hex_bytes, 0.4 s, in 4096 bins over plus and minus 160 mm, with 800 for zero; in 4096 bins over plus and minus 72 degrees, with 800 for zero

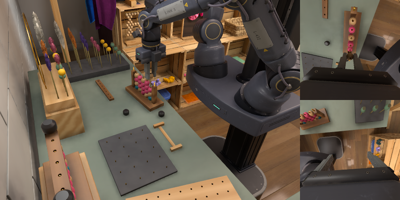R 20 361 1106, 0 100 0, -44 0 90, 110. L 6 467 793, 0 100 0, 81 0 59, 21. Base. Camera 612, 0 60 80, 100 -1 0

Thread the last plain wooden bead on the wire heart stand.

80080080080080080000080680186E800800800DE5800800800
